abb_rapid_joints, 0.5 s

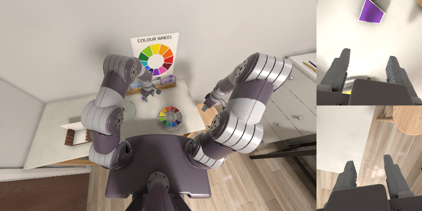R joints 27 13 36 103 1 28 -64, 360 -339 912, 0 1 -100, 60 -80 0, 46. L joints -16 31 28 87 1 34 63, 464 68 886, 1 -1 -100, 74 -68 1, 60. Torso joints 701. Base. Head 0 60. Camera 9 -2 1560, 50 0 -87, 0 -100 0
T_ROB_R: MoveAbsJ [26.6,12.5,35.9,103.4,0.5,28.2,-64.1], vmax, fine, tool0;
T_ROB_R: g_MoveTo 45.9;
T_ROB_L: MoveAbsJ [-16.3,31.1,27.6,86.8,1.1,33.9,62.8], vmax, fine, tool0;
T_ROB_L: g_MoveTo 59.9;
Set_torso [701.0];
Set_base [0.0,0.0,0.0];
Set_head [-0.1,60.2];

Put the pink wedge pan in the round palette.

T_ROB_R: MoveAbsJ [26.6,12.5,35.9,103.5,0.4,28.2,-63.9], vmax, fine, tool0;
T_ROB_L: MoveAbsJ [5.1,30.5,28.1,87.6,0.5,33.6,42.8], vmax, fine, tool0;
